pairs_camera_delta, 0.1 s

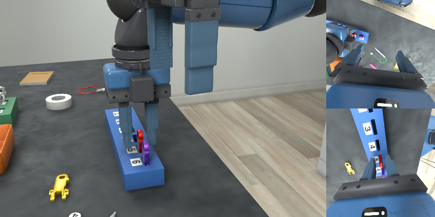R -39 47 573, 1 93 38, 96 -11 24, 30. L 17 -46 400, 1 93 38, 37 34 -86, 94. Camera 310, -1 -93 -38

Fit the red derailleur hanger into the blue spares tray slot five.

R: position x=+1 y=-5 z=-2 rotation rx=+0.0 ry=+0.0 rz=+0.0 | L: position x=+0 y=+0 z=+0
